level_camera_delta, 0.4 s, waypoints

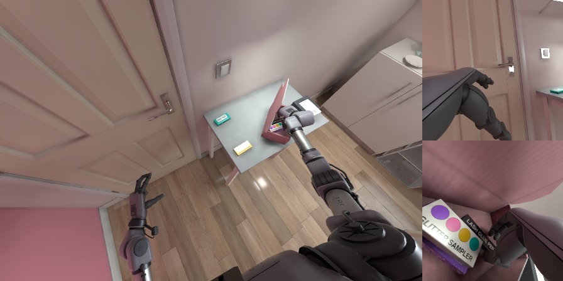R 456 756 515, 30 94 18, -37 -6 93, 32, tips 15 23 124, 23 70 126, 5 70 126, -11 41 63, -27 39 57. L -257 670 89, 29 62 73, 44 59 -67, 96, tips 15 12 123, 26 -105 124, 5 -106 125, -11 -40 66, -27 -38 60. Base. Camera 783, 0 90 43, 100 0 0

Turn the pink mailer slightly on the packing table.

R500439500500500500501t500499500i500499500m500499500r500499503l500500502 L500500500t500500500i500500500m500500500r500500500l500500500
